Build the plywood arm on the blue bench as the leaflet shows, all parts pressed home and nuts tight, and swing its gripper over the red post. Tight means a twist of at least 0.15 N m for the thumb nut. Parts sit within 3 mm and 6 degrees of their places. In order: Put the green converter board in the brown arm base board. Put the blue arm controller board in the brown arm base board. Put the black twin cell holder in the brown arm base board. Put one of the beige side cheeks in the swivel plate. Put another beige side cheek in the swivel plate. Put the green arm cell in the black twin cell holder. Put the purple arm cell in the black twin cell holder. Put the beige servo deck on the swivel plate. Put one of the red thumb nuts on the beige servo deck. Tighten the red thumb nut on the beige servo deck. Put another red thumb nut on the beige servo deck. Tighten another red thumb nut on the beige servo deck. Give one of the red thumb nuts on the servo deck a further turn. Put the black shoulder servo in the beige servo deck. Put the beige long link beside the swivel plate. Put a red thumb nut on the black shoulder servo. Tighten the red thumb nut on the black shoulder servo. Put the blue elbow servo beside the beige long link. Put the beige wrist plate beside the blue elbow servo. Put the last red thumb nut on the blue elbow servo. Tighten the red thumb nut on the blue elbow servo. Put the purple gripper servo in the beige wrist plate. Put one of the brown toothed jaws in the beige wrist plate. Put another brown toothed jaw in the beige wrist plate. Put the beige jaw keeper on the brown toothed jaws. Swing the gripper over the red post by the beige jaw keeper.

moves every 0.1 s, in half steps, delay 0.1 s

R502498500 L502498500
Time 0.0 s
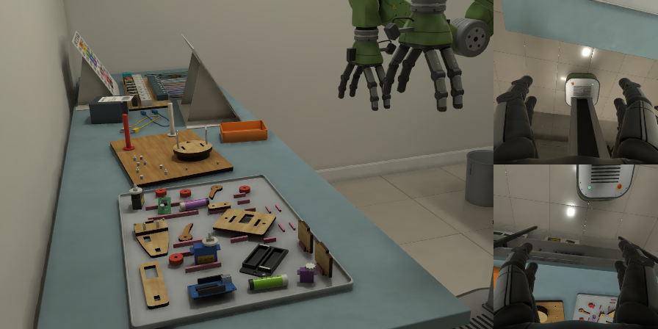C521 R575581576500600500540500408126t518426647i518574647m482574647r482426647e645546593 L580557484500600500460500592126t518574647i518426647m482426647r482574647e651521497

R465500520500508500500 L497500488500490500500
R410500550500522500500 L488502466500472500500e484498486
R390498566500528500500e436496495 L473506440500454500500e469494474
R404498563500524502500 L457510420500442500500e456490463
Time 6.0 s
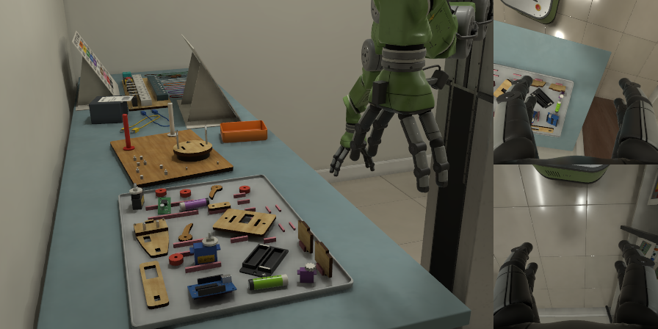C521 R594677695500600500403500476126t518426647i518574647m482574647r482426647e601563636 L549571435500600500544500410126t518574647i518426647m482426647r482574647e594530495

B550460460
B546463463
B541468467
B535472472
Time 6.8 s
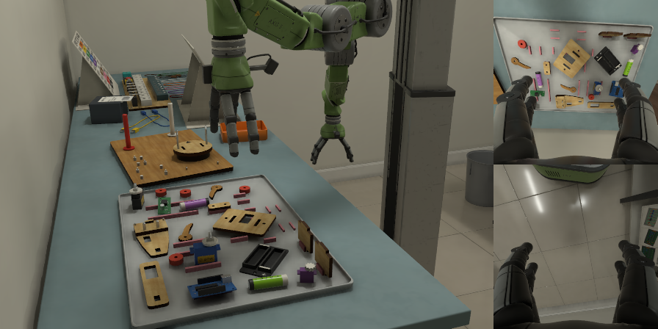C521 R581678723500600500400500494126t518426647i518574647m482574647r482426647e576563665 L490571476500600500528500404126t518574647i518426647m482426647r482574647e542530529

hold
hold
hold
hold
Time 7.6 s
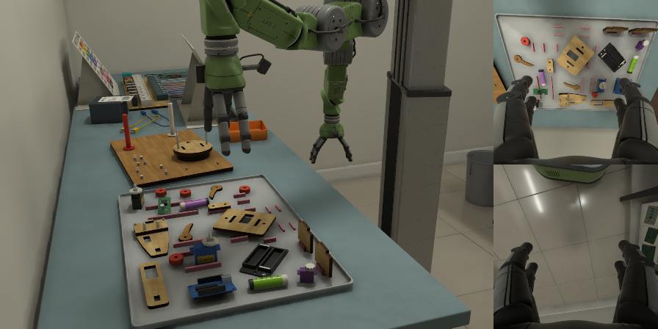C521 R580677723500600500400500494126t518426647i518574647m482574647r482426647e574563667 L488571477500600500527500404126t518574647i518426647m482426647r482574647e539530531

hold
E502501
E518506
E547516
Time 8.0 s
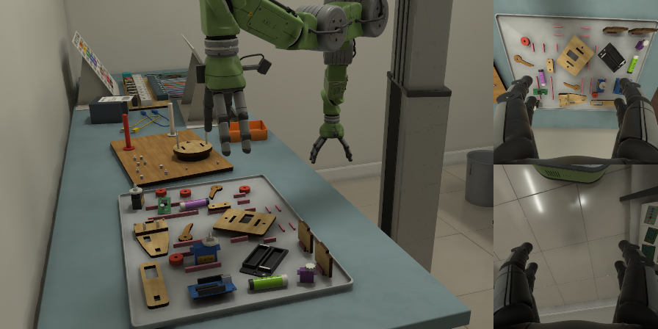C521 R581677723500600500400500494126t518426647i518574647m482574647r482426647e574563667 L488571476500600500527500404126t518574647i518426647m482426647r482574647e539530531

E582529
E610539
E625544
E623543
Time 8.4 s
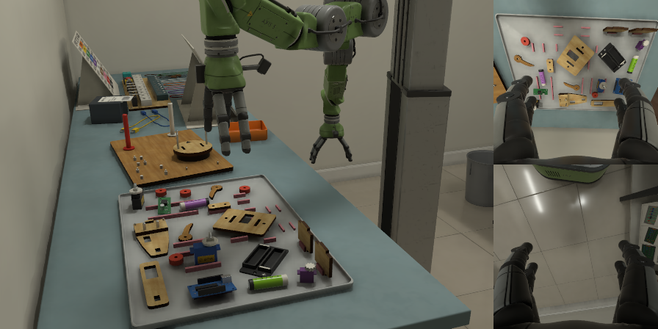C521 R580677723500600500400500494126t518426647i518574647m482574647r482426647e574563667 L488571477500600500527500404126t518574647i518426647m482426647r482574647e539530531

E604536
E570524
hold
hold
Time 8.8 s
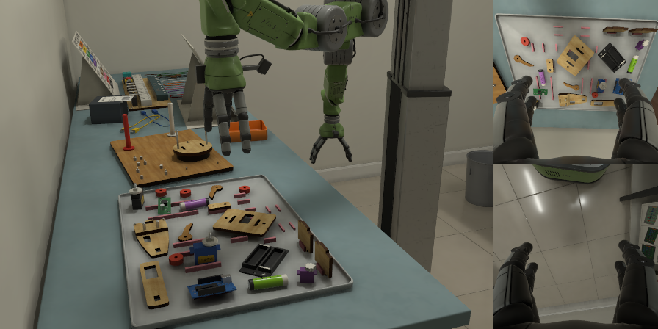C521 R581677723500600500400500494126t518426647i518574647m482574647r482426647e574563667 L488571476500600500527500404126t518574647i518426647m482426647r482574647e539530531

hold
hold
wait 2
L486508511500482500500t500499500i500501500m500501500r500499500
L471518520499466502500t500493500i500507500m500507500r500493500
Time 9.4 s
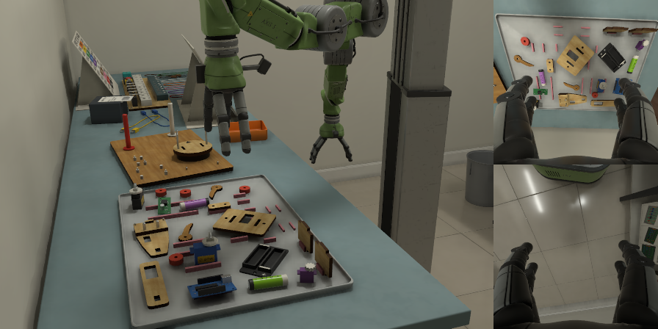C521 R581677723500600500400500494126t518426647i518574647m482574647r482426647e574563667 L488571477500600500527500404126t518574647i518426647m482426647r482574647e539530531

L469520521499466502500t500488500i500512500m500512500r500488500
L475516517499472502500t500489500i500512500m500511500r500488500
L479512517499474502500t500491500i500511500m500511500r500489500
L482514516501474503500t500494500i500511500m500511500r500489500
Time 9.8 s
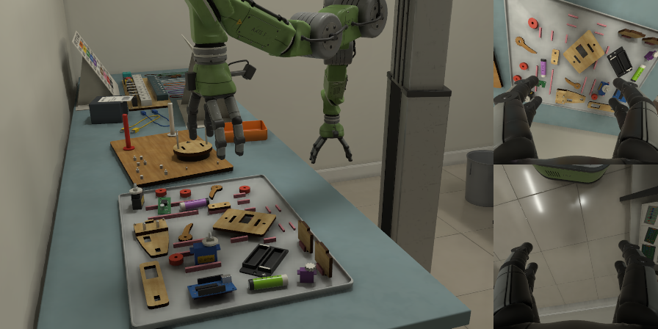C521 R580677723500600500400500494126t518426647i518574647m482574647r482426647e574563667 L482575480499600499548500412110t518563647i518437647m482437647r482563647e536534532

L480514515501474503500t500495500i500511500m500511500r500489500
L480512515499474502500t500495500i500511500m500511500r500489500
L479514517499474502500t500493500i500511500m500511500r500489500
L479514517501474503500t500492500i500511500m500511500r500489500
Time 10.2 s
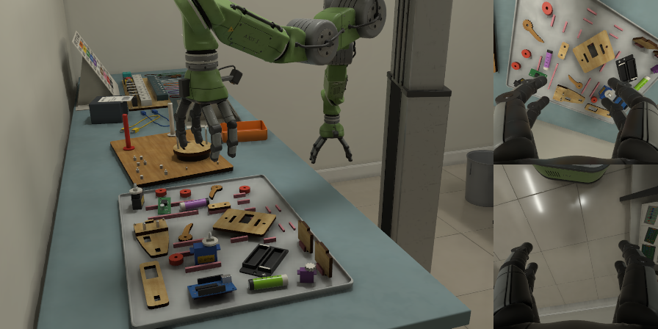C521 R581677723500600500400500494126t518426647i518574647m482574647r482426647e574563667 L477578483498600499564500423090t518556647i518450647m482449647r482550647e534537532

L478512514501476503500t500492500i500512500m500511500r500488500
L480514515499476502500t500492500i500512500m500512500r500488500
L480512515499474502500t500491500i500512500m500512500r500488500
L480514515502474501500t500491500i500512500m500512500r500488500
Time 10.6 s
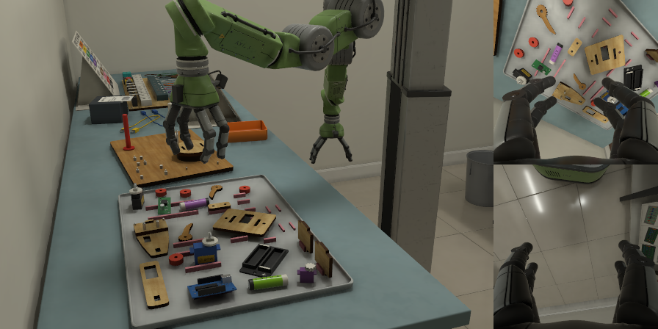C521 R580677723500600500400500494126t518426647i518574647m482574647r482426647e574563667 L472581487498600499577501437067t518546647i518463647m482462647r482537647e532540533

L480512515501474503500t500490500i500512500m500513500r500488500
L480514515499474502500t500488500i500513500m500513500r500487500
L480514515499476502500t500488500i500506500m500506500r500494500
L479512517501476503500t500487500i500506500m500506500r500494500
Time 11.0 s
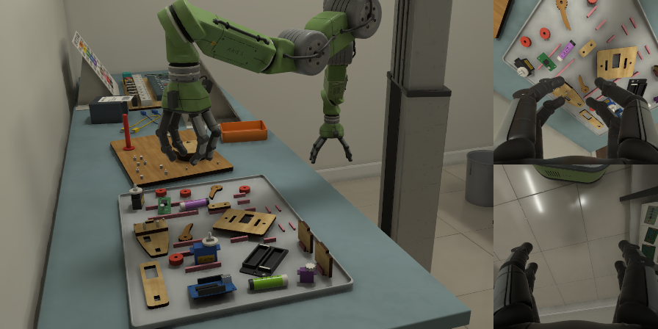C521 R580677723500600500400500494126t518426647i518574647m482574647r482426647e574563667 L468585490497600499588502453041t518534647i518477647m482477647r482523647e530543534

L479512517501474503500t500490499i500502499m500502499r500498499
L480512515501474503500t500492497i500515495m500515495r500485495
L480514515501474503500t500498500i500501500m500501500r500499500
L481512513499474502500t500497499i500503499m500503499r500497499
